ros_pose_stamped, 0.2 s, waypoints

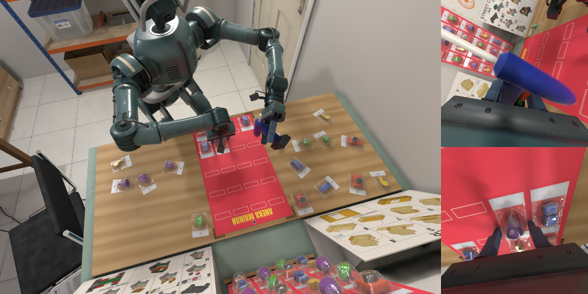R 437 -128 865, -20 14 -97, -57 -82 0, 55. L 627 -84 993, 42 -83 -37, -46 17 -87, 44. Base. Camera 804 -491 1661, -37 36 -86, 76 65 -5
right_pose: {position: {x: 0.4367, y: -0.1276, z: 0.8653}, orientation: {x: -0.948, y: 0.293, z: 0.118, w: 0.039}}
right_gripper: {position: 0.0555}
left_pose: {position: {x: 0.6274, y: -0.0836, z: 0.9933}, orientation: {x: -0.326, y: 0.762, z: -0.558, w: 0.037}}
left_gripper: {position: 0.0436}
base: {forward: 0.0000, left: 0.0000, turn_left: 0.000}

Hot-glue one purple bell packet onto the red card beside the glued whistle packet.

right_pose: {position: {x: 0.4366, y: -0.1276, z: 0.8654}, orientation: {x: -0.948, y: 0.294, z: 0.118, w: 0.038}}
right_gripper: {position: 0.0624}
left_pose: {position: {x: 0.6272, y: -0.0836, z: 0.9942}, orientation: {x: -0.326, y: 0.762, z: -0.558, w: 0.037}}
left_gripper: {position: 0.0408}
